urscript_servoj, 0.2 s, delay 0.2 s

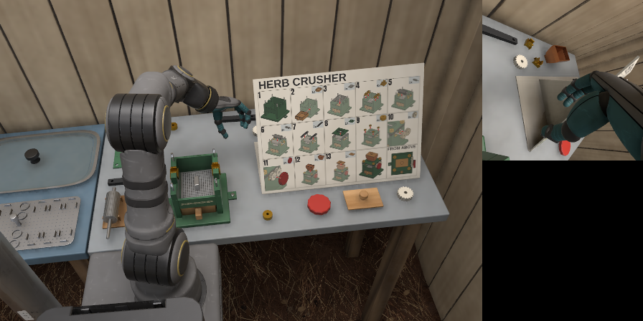R joints 14 12 8 113 -54 53 77, 448 -159 155, -21 -19 -96, 57 -82 4, 43, tips 13 11 105, 17 68 106, 3 67 105. Torso joints 531. Base. Camera -371 -164 956, 66 0 -75, -6 -100 -5
servoj([0.2514, 0.2018, 0.1419, 1.9690, -0.9452, 0.9171, 1.3437])
rq_move(117)
set_thumb([0.013, 0.011, 0.105])
set_index([0.017, 0.068, 0.106])
set_middle([0.003, 0.067, 0.105])
set_torso([0.531])
set_base([0.000, 0.000, 0.0000])

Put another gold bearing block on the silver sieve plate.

servoj([0.3052, 0.6151, 0.0851, 1.5873, -1.1778, 0.6850, 1.0243])
rq_move(118)
set_index([0.017, 0.068, 0.105])
set_base([0.000, 0.000, -0.0002])
